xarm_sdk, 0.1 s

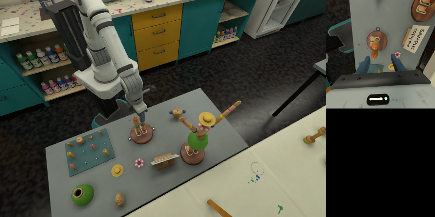R 482 -135 976, 1 0 -100, 97 -25 1, 62. Base. Camera 843 -414 1662, -35 46 -82, 79 61 1
arm.set_servo_cartesian([481.8, -135.3, 975.8, 179.6, -0.3, 75.5])
arm.set_gripper_position(480)
base.move(0.0, 0.0, 0.0)

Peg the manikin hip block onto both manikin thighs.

arm.set_servo_cartesian([502.8, -185.9, 972.1, 179.9, -0.2, 89.3])
base.move(-0.2, 0.0, 0.0)
